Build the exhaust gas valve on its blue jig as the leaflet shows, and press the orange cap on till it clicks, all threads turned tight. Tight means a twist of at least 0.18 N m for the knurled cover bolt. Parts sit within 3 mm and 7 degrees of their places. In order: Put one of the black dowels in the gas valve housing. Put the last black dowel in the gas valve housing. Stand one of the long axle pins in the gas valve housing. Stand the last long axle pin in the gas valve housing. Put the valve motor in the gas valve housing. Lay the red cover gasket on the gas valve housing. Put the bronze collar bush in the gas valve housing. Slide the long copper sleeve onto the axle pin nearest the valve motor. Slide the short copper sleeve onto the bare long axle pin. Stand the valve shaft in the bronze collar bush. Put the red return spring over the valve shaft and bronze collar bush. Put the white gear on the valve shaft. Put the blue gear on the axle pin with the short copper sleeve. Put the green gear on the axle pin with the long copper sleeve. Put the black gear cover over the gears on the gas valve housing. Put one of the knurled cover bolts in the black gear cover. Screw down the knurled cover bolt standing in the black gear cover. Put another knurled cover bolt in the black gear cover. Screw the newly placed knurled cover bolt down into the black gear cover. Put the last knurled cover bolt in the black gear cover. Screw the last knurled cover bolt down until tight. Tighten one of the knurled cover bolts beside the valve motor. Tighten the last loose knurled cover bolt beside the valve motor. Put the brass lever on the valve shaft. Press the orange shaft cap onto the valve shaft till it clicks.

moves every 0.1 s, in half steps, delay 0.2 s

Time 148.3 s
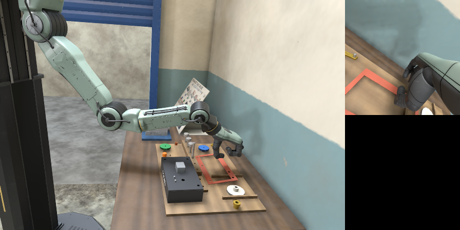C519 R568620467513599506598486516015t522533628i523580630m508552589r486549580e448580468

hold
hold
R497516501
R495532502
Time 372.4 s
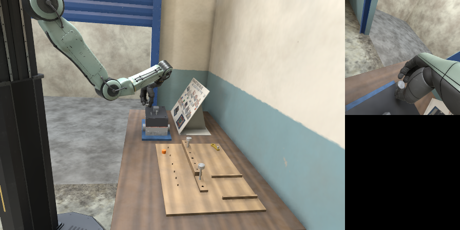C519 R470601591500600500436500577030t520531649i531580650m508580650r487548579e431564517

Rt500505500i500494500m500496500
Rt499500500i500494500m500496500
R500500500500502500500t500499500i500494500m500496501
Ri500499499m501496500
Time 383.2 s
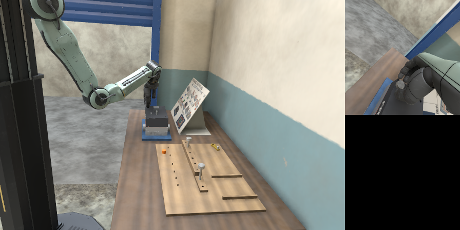C519 R470601591501600500479500598031t520531648i531580650m508581649r487548580e419573508

R501498498501454503500
R501498498499484502500
R498498499
hold
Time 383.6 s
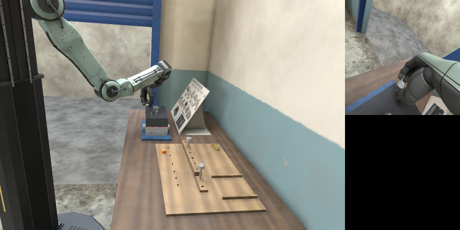C519 R471601591500600500439500579031t520531648i531580650m508581649r487548580e430565516

hold
hold
hold
R500502500
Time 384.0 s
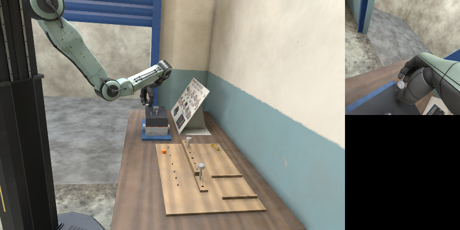C519 R470601591500600500438500579031t520531648i531580650m508581649r487548580e430564516

hold
hold
Rt500499501
R500498500500502500500t500502501i500496500m500497501
Rt500504500i500495500m500496500
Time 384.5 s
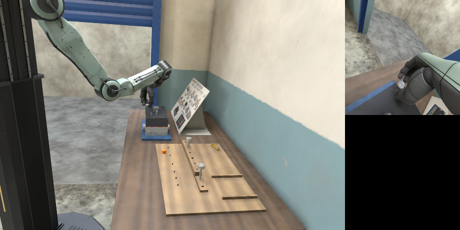C519 R470601591500600500438500579031t519531648i531580650m508581649r487548580e430564516

Rt500506500i500495500m500495500
Rt500506500i500495500m501495500
R500500500500502500500i500495500m501495500
Rt500499500i500495500m500495500
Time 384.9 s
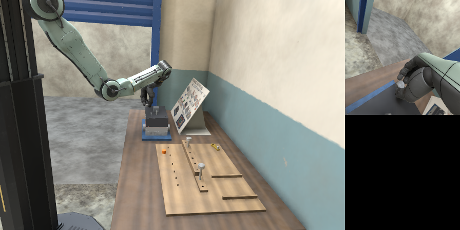C519 R470601591500600500439500579022t520535649i531575650m508576650r487548580e430565516

R500500500500504500500i500499500m500498500
R500500500500510500500t500509498i499497499m500498499r500500499
R500502500500540500500t501516496i499495498m500496498r500500496
R500502500500570500500t502520494i499492497m499493496
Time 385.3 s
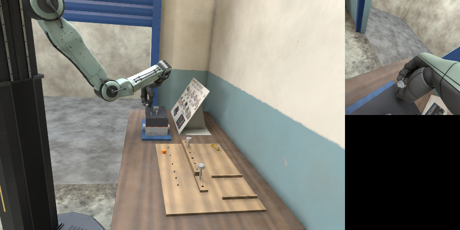C519 R470601591500600500441500581019t519534649i531572650m508573650r487548580e430565516

R498500499501582498500r500500496
R498500499501582498500i498492497r500500497
R499500502501580498500m500493497r500500497
R499500502501576498500t503517495i498491497r500501497
